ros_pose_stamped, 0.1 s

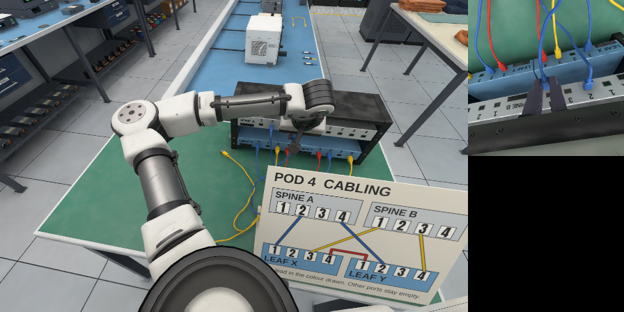R 660 -278 154, 42 -16 -89, 35 94 0, 13. Base. Head -10 50. Camera 246 -14 597, 63 -11 -77, -18 -98 0
pose: {position: {x: 0.6597, y: -0.2781, z: 0.1542}, orientation: {x: 0.173, y: 0.958, z: -0.040, w: 0.226}}
gripper: {position: 0.0128}
base: {forward: 0.0000, left: 0.0000, turn_left: 0.000}
head: {pan: -0.177, tilt: 0.872}

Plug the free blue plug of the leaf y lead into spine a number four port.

pose: {position: {x: 0.6622, y: -0.2788, z: 0.1542}, orientation: {x: 0.173, y: 0.958, z: -0.040, w: 0.226}}
gripper: {position: 0.0000}
